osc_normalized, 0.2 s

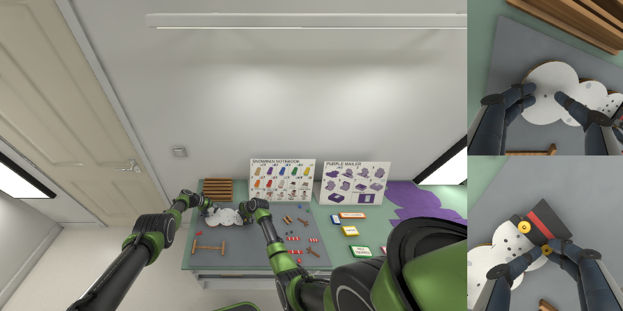R 542 -182 909, -2 0 -100, -78 -63 2, 8, tips 0 -13 145, 12 13 146, -12 11 146. L 628 14 909, 1 -21 -98, 2 -98 21, 28, tips 0 23 145, 12 -22 146, -12 -22 147. Base. Camera 116 -18 1849, 72 -16 -68, -21 -98 0

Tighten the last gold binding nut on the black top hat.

[0.006, 0.001, 0.007, 0.001, -0.001, -0.206, 1.00, 0.000, -0.042, 0.015, 0.000, 0.033, 0.009, 0.000, 0.028, 0.006, 0.000, 0.000, 0.000, 0.000, 0.000, 0.000, 0.51, 0.000, 0.000, 0.000, 0.000, 0.000, 0.000, 0.000, 0.000, 0.000, 0.000, 0.000, 0.000]
